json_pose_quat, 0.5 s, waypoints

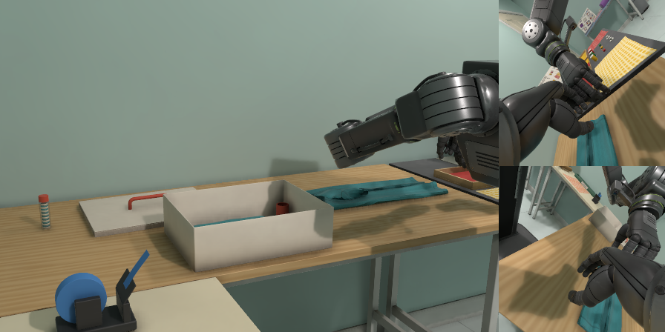R 440 -261 122, 0 0 -100, -9 100 0, 35, tips 13 16 104, 18 63 105, 3 64 106, -10 64 102, -23 65 92. L 473 -184 154, 25 -19 -95, -18 95 -24, 22, tips 13 -22 104, 18 -56 105, 4 -56 105, -10 -57 102, -23 -59 92. Base. Camera -646 910 492, 89 -39 -25, -40 -92 0
{"right": {"position": [0.440, -0.261, 0.122], "rotation": [0.002, 0.043, -0.999, -0.002], "gripper": 0.035, "thumb": [0.013, 0.016, 0.104], "index": [0.018, 0.063, 0.105], "middle": [0.003, 0.064, 0.106], "ring": [-0.010, 0.064, 0.102], "little": [-0.023, 0.065, 0.092]}, "left": {"position": [0.473, -0.184, 0.154], "rotation": [0.117, -0.107, 0.981, -0.110], "gripper": 0.022, "thumb": [0.013, -0.022, 0.104], "index": [0.018, -0.056, 0.105], "middle": [0.004, -0.056, 0.105], "ring": [-0.010, -0.057, 0.102], "little": [-0.023, -0.059, 0.092]}, "base": [0.000, 0.000, 0.000]}

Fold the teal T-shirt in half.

{"right": {"thumb": [0.013, 0.015, 0.104]}, "left": {"position": [0.527, -0.093, 0.130], "rotation": [0.008, -0.172, 0.985, -0.006], "middle": [0.003, -0.056, 0.105], "little": [-0.024, -0.059, 0.092]}}
